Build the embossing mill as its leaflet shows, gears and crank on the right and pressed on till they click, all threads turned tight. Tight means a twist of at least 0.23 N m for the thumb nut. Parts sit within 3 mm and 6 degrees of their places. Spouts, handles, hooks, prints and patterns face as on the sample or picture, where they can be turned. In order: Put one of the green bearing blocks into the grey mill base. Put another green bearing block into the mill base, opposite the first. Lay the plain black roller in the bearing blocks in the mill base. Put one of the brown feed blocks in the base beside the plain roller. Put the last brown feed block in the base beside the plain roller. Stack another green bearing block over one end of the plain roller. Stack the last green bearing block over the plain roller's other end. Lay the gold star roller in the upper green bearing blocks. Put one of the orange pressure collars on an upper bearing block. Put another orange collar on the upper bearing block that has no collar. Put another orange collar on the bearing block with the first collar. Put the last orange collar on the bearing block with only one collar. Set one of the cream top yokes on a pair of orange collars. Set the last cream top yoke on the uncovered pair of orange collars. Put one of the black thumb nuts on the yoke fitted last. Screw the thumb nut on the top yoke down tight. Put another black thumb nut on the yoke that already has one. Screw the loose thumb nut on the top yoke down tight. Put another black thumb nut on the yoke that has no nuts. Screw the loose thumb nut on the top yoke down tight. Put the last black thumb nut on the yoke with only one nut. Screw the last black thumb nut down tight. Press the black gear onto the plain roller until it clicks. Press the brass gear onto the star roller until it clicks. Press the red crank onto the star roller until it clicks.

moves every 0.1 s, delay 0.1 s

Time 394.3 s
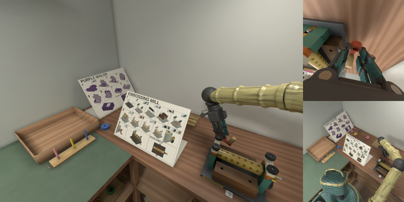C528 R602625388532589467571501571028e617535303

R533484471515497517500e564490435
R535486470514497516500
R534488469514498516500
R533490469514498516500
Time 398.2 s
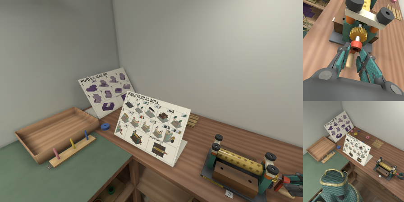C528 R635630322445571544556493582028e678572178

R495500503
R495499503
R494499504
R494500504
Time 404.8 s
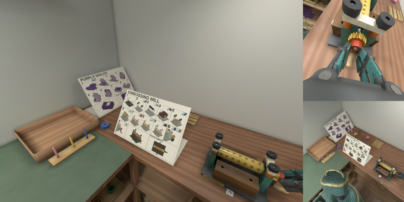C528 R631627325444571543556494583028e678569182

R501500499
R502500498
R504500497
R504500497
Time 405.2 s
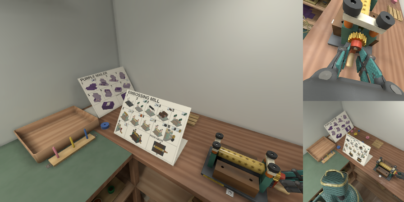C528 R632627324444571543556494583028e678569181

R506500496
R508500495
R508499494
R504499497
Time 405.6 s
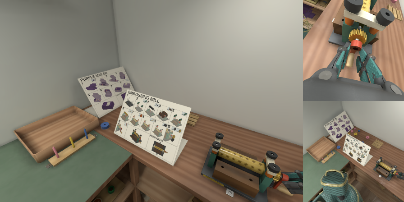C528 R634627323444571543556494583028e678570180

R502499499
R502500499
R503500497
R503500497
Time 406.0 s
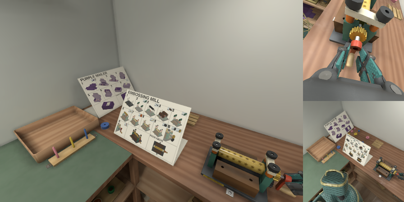C528 R636627322444571543556494583028e678570178

R502499499
hold
hold
R499500500
hold
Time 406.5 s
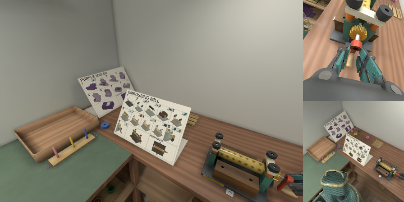C528 R637627321444571543556494583028e678570178

hold
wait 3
R498499501498501501500
R496500502494501503500
R495500503493501504500
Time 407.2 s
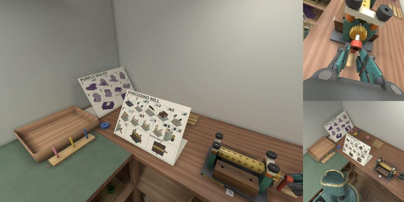C528 R636627321444572542557497582028e678570178

R494500504
R495499503
R495500502
R495500503
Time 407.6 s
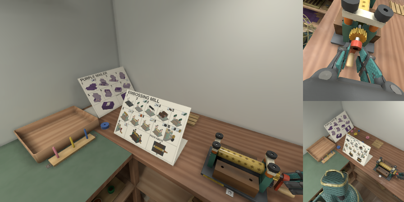C528 R634627323442572538557502582028e678569182

R494500504
R494500504
R495500504
R495500503
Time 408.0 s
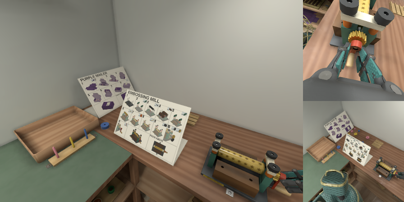C528 R632627324442572538557502582028e678568183

R495500503
R494500503
R494500503
hold
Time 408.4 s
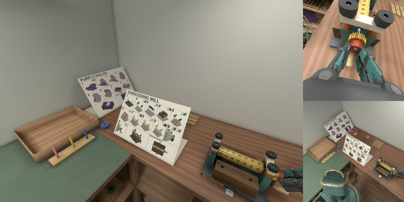C528 R631627325442572538557502582028e678568185

R498499501500500500500
R498500501
R498500501
hold
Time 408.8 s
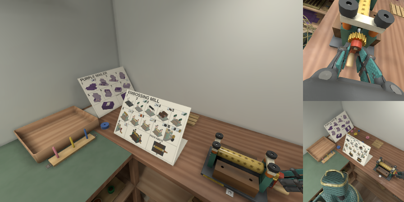C528 R631627325441572538556502583028e678568185

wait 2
R498500501
R500500500499501499500
R501501499
R501501499
R501501499
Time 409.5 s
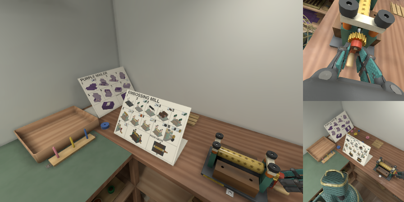C528 R631627324442572538556502583028e679568185

hold
hold
R499500500500500500500
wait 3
R500500500500500500514
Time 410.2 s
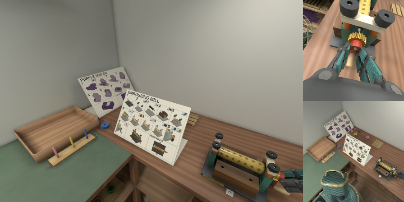C528 R631627324442572538557502582028e678568184

hold
hold
hold
hold
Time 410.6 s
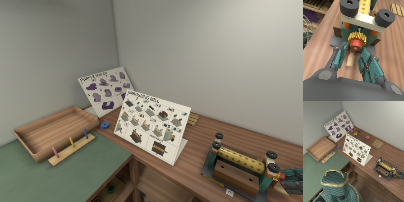C528 R632627324442572538556502582042e678568184

R502500499
R505500497500501499500
R507496495
R507491494500500500518
R506482495
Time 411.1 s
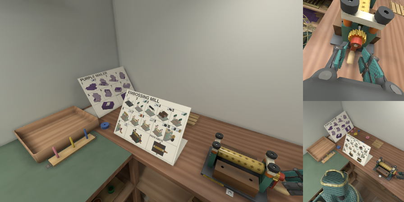C528 R634626323442572538557502582042e678568181

R505472497
R503463498
R502459498
R502460498
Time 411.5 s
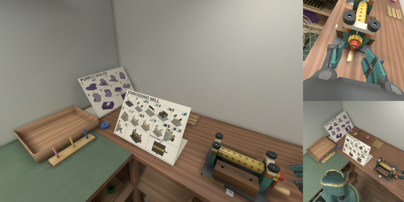C528 R636614321442572538557502582060e677565179

R501464499
R500472499
R500478500
R501486500
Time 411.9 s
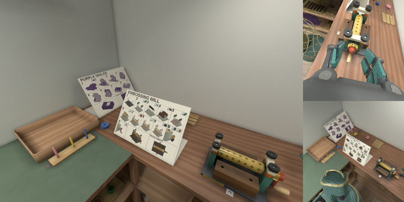C528 R637600320442572538557502582060e677561178

R500491500
hold
hold
hold
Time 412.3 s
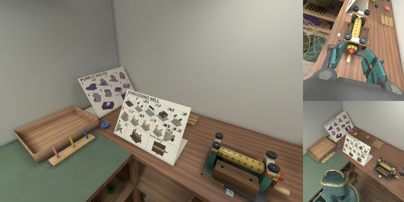C528 R637596320442572538557502582060e676561178

hold
R500499500
hold
hold
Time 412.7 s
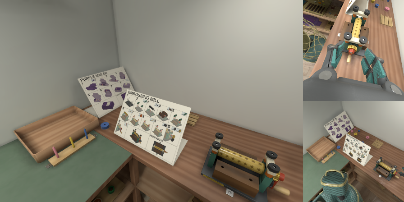C528 R637596320442572538557502582060e676561178

hold
hold
hold
hold
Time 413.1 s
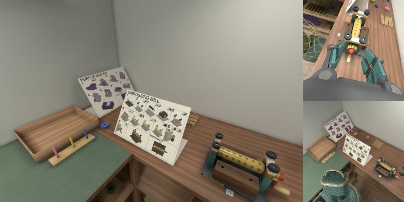C528 R637596320442572538557502582060e676561178

done
